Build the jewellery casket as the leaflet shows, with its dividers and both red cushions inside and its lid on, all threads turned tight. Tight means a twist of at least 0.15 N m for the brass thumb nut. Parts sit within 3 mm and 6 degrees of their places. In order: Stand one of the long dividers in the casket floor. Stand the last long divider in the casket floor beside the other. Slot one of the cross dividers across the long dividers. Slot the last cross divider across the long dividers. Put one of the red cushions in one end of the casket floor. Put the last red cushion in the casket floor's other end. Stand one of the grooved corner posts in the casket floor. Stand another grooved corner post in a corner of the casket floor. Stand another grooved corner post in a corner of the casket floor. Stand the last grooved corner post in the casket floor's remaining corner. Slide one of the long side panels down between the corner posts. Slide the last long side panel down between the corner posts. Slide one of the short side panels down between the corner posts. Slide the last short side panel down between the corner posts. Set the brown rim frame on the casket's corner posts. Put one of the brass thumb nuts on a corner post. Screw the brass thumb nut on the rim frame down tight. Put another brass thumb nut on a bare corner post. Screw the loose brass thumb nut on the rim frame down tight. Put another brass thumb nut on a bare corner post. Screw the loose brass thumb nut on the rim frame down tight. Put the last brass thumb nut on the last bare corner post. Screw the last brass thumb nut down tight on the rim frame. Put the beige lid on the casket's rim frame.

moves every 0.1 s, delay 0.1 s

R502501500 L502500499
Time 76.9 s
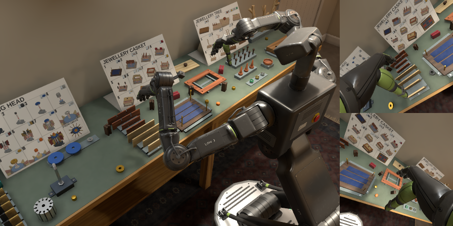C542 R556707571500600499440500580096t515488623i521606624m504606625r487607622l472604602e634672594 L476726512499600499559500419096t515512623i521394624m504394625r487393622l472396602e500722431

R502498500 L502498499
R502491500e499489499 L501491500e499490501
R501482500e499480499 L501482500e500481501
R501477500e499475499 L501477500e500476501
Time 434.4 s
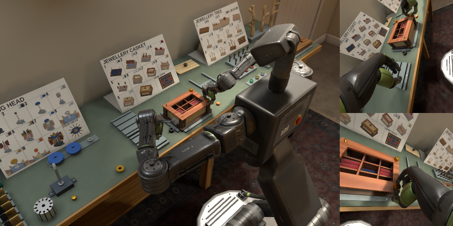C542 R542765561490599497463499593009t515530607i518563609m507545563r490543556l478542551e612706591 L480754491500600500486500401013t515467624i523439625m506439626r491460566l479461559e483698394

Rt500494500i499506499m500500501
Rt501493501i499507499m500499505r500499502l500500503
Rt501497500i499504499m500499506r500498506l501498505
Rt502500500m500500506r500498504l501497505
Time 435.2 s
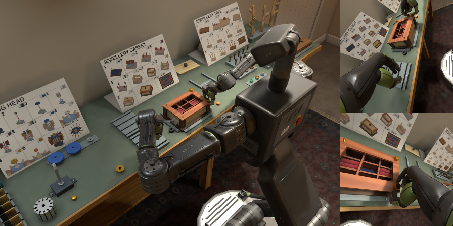C542 R542765561490599497463499593016t517525607i517569608m507543574r490540565l478539559e612706591 L480754491500600500486500401013t515467624i523439625m506439626r491460566l479461559e483698394

Rm500500501r500500501
hold
Lt500505502i500492502m500504497
Lt500520503i498477503m499515483
Lt500533501i497467501m499519464
Lt501537497i494467497m500511462
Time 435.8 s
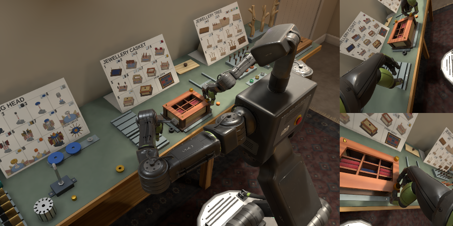C542 R542765561490599497463499593016t517525607i517569608m507543574r490540566l478539560e612706591 L480754491500600500486500401035t515486627i522417628m505455606r491460566l479461559e483698394

Lt500527496i494478495m501502471
Lt500514497i495489497m501500485
hold
Lm500499496
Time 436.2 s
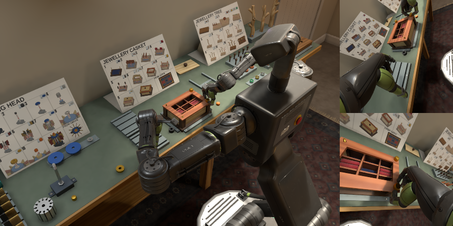C542 R542765561490599497463499593016t517525607i517569608m507543574r490540566l478539560e612706591 L480754491500600500486500401071t515512623i515394624m506458577r491460566l479461559e483698394

hold
R502498500 L500499499t500494502i500512502
R502490500 L495495495500499500500t500488502i500517500
R502481500500499500500 L487491490500497500500t500489501i500515497
R502476500501493500500 L476493482500492500500t500489499i500512488
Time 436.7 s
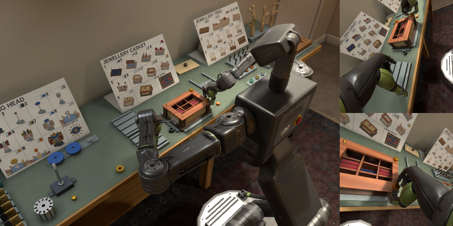C542 R543762562490599497463499593016t517525607i517569608m507543574r490540566l478539560e613704592 L478752490500600500487500401056t515504625i515409625m506456574r491460566l479461559e484697392

R503476501501486500500 L467498476500486500500t500492495i501511484
R510481505501483499500 L461501472500483500500t500490489i501510487
R517486509501482499500 L459501471500482501500t501489484i500503494
R523493512501482499500e548488502 L459500471500481501500t501489486i500503498
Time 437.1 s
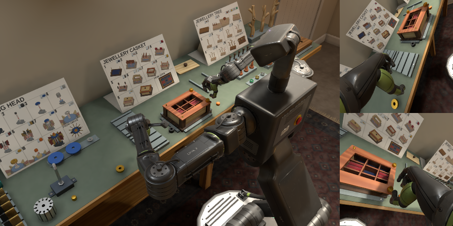C542 R546752563493600497442499581016t517525607i517569608m507543574r490540566l478539560e624698593 L461751477501600500512500401033t516488614i516424608m506456574r491460566l479461559e491695385

R526498514502482499500e553492498 L459500470499481501500t500497499i501503499
R527501515502482500500e556493494 L458501470499481500500t499499504i501507499m500500498r499500499l500500499
R527501514501482500500e554496489 L458501470500481500500t500498498i500501500m501500500r499500500l500501500
R526500514501482499500 L458500470500481501500t500498495
